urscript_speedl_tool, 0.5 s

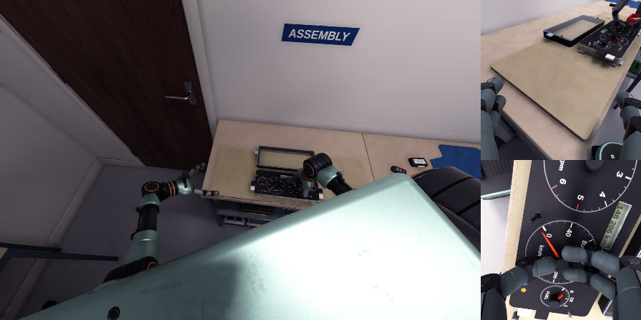R 260 782 308, -1 100 5, -20 -5 98, 5, tips 0 -13 129, 12 9 130, -12 9 130. L -142 750 334, 79 42 44, 49 0 -87, 126, tips 0 75 145, 12 -74 147, -12 -74 147. Base. Head -20 60. Camera 828, 0 87 50, 100 0 0

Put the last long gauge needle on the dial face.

speedl(in_tool([0.001, 0.000, 0.009, 0.00, 0.00, 0.00]), a=5) # right
rq_move(252) # right
set_thumb([0.000, 0.000, 0.000]) # right
set_index([0.000, 0.000, 0.000]) # right
set_middle([0.000, 0.000, 0.000]) # right
speedl(in_tool([0.000, 0.000, 0.000, 0.00, 0.00, 0.00]), a=5) # left
rq_move(0) # left
set_thumb([0.000, 0.000, 0.000]) # left
set_index([0.000, 0.000, 0.000]) # left
set_middle([0.000, 0.000, 0.000]) # left
set_base([0.000, 0.000, 0.000])
set_head([0.00, 0.00])
